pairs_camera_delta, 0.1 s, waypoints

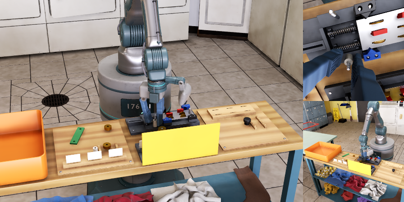R 23 74 1688, 3 88 48, 96 11 -26, 23. Base. Camera 1725, 0 -87 -48

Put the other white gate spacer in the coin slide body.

position x=+0 y=-11 z=-7 rotation rx=-0.4 ry=-0.6 rz=-0.3 | base forward=+0 left=+1 turn_left=+0.0
